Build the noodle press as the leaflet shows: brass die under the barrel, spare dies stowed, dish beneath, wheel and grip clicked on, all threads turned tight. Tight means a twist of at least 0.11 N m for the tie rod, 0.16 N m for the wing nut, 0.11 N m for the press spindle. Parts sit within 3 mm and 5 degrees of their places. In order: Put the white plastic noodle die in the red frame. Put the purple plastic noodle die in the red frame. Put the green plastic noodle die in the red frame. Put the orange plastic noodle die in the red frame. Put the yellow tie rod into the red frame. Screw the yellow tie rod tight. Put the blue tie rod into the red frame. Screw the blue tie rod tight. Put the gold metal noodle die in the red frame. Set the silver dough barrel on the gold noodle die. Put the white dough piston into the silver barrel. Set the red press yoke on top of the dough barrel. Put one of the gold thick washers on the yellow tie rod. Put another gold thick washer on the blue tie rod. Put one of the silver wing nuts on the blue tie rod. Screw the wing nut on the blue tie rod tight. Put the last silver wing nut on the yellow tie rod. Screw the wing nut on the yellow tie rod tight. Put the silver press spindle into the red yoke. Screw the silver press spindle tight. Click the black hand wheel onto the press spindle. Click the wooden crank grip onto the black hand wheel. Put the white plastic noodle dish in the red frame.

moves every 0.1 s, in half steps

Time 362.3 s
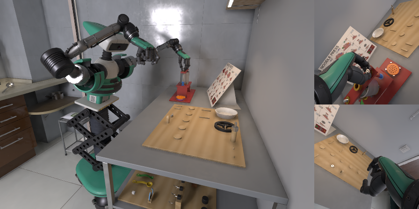C520 R490528465505600498595495470017t517524606i517570608m506543574r490540566l479539559e401521431 L550552592500600500428500570008t514465624i523442626m506442625r490459557l479459552e474533662

L499500502500616500500r499499499
L499500502500610500500l500499499
L499500502500598500500t501488496i499506498m500505498
L500496500500562500500t500496499i500502499m500502499r501500500
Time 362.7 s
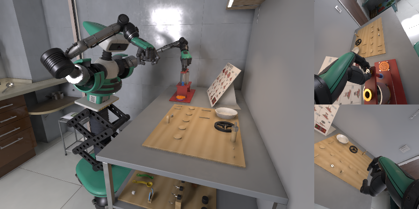C520 R490529465505600498595495470017t517524606i517570608m506543574r490540566l479539559e401521431 L550552593500600500497500600008t514465624i523442625m506442625r490458556l478458551e483530653

L498492499500520500500t500501500i500499500m500499500l500501501
L497482500500474500500t500501500i500499500m500498500
L497472500500438500500t500501500i500498500m500498500e466498534
L497474500500412500500t500502500i500497500m500497500e456498544
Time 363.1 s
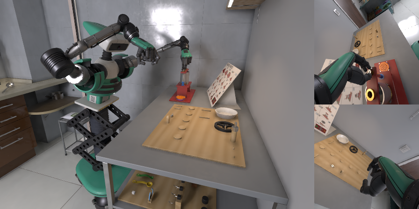C520 R490529465505600498595495470017t517524606i517570608m506543574r490540566l479539559e401521431 L550549593500600500487500599011t515467624i523440625m506441625r491458557l478459552e482529654

L498482499500396500500t500507500i500493500m500493500r500502503l500500502e453502544
L498490499500390497500t500507500i500493500m500492500r499501506l501502503e460502535
L498494499500390497500l501501505e471498522
L500498497498390499500r500500503
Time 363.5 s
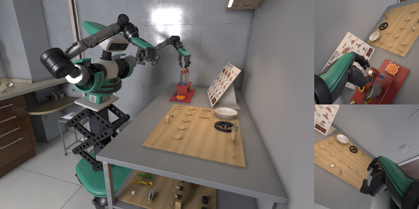C520 R490529465505600498595495470017t517524606i517570608m506543574r490540566l479539559e401521431 L550547592500600500423500563026t515473624i524433625m506432625r490460562l479461555e474529661

L503498497498390499500r500500502l500500503
L503500497500390500500r500500502
L501500498502388501500r500500502l500500502e527450455
L501500498503388500500r500500502
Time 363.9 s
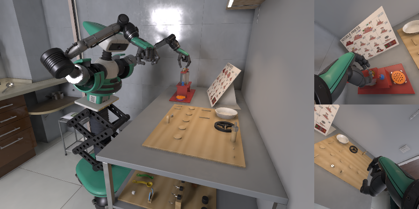C520 R490529465505600498595495470017t517524606i517570608m506543574r490540566l479539559e401521431 L550547592499600499400499490027t515474624i524432625m506432625r490460564l478461559e477523656

L501498498503388500500e536442429
L501500498502390501500
L502498501502390501500e539454410
L502502501502388501500e534458406
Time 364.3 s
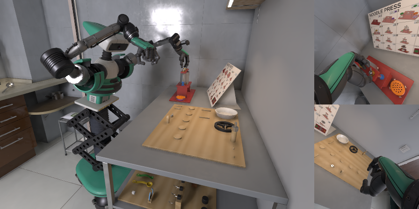C520 R490529465505600498595495470017t517524606i517570608m506543574r490540566l479539559e401521431 L551547592500600499437499423027t515474624i524432625m506432625r490460566l478461559e484513641

L500502500502390501500e518444398
L498500499502402501500e502438395
L499496502502420501500e494446404
L499494502500452500500
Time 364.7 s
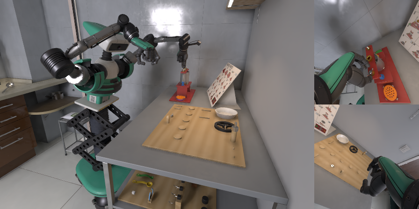C520 R490529465505600498595495470017t517524606i517570608m506543574r490540566l479539559e401522431 L551547592500600500501500400028t515474624i524432625m506432625r490460566l478461559e486502621

L500496500500482500500
hold
hold
L500518503t500498500i500503500m500502500e499500502
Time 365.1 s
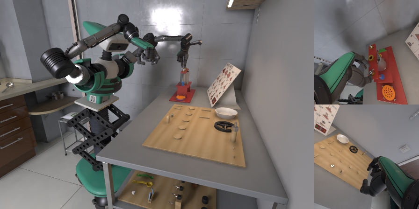C520 R490529465505600498595495470017t517524606i517570608m506543574r490540566l479539559e401521431 L551547592500600500509500400028t515474624i524432625m506432625r490460566l478461559e486501618

L499536504t500492500i500509500m500508500
L500532503502510501500t501494500i500506500m500506500
L499516502500526500500t501494499i500503499m500502499e500508528
L498504499500556500500t500499500i500503500m500501500e489508553
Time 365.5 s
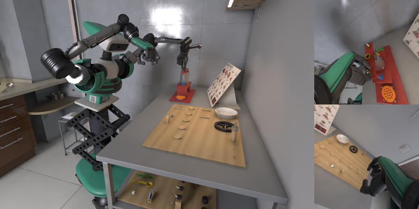C520 R490529465505600498595495470017t517524606i517570608m506543574r490540566l479539559e401522431 L551552592500600500501500400014t515468624i524439625m506438625r490460566l478461559e486502621

L497500500499584502500i500504500m500504500e484520581
L497498500499602502500t500502500i500502500m500503501e483542601
L497500500500612500500i500500499m500504500e481562610
L498502499498616499500t500494498i499505498m500501499e475574607
